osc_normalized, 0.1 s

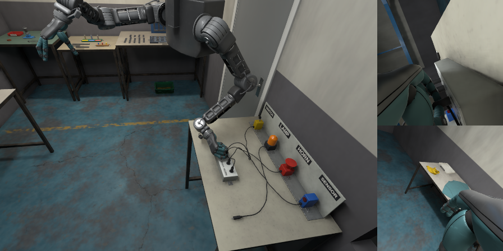R 654 -47 1366, 0 0 -100, 100 0 0, 96, tips 15 -12 123, 21 106 124, 4 106 125, -13 107 122. L 119 536 915, -59 74 -31, -78 -62 0, 0, tips 16 -36 105, 18 -58 108, 7 -45 63, -10 -43 55. Base. Camera 724 917 1693, -48 -58 -66, -79 61 4

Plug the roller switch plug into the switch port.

[0.000, 0.000, 0.000, 0.000, 0.000, 0.000, -1.00, 0.000, 0.000, 0.000, 0.000, 0.000, 0.000, 0.000, 0.000, 0.000, 0.000, 0.000, 0.000, 0.000, 0.000, 0.000, 0.000, 0.000, 0.000, 0.97, 0.006, 0.013, 0.001, 0.000, -0.019, 0.000, 0.000, 0.000, 0.000, 0.000, 0.000, 0.000, 0.000, 0.000, 0.000]
